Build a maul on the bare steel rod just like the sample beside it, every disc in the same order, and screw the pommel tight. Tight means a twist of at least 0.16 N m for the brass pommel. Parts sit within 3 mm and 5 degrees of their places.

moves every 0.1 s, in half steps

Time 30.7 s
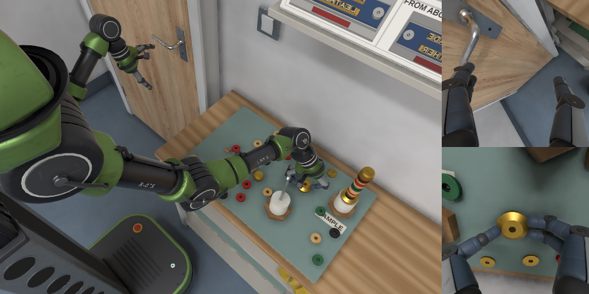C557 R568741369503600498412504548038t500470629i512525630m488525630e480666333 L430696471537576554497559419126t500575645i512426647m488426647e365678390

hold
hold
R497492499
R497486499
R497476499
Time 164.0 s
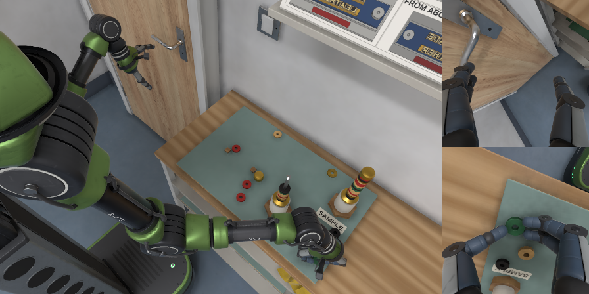C557 R569741307505600498405505532022t500480629i512519631m488519631e464676308 L430696470537576554497559419126t500575645i512426647m488426647e365678390

Rt500503499i500498499m500498499
Rt500503498i500498498m500498498
Rt500506498i500496498m500496498
Rt500505498
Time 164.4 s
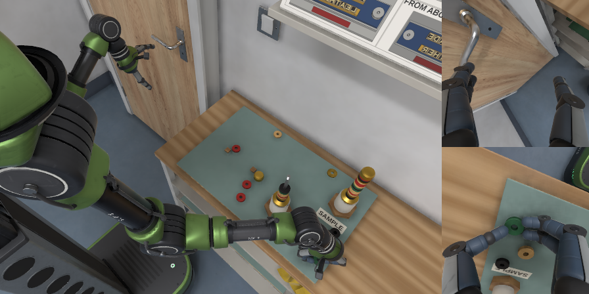C557 R569741307505600498405506532020t500481628i512518630m488518630e464676308 L430696471537576554497559419126t500575645i512426647m488426647e365678390

R497496499i500495498
R497490499t500506498m500495498
R497478499t500506497i500494497m500494497
R499462498t500507496
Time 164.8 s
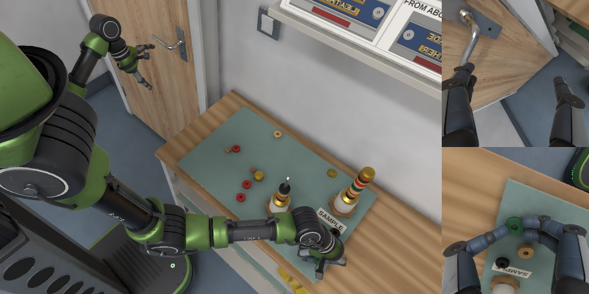C557 R569740307505600498405505532020t500481629i512518631m488518631e463676308 L430696471537576554497559419126t500575645i512426647m488426647e365678390

R498444501
R495428504t500508496i500493497m500493497
R490410514
R482396528t500509495
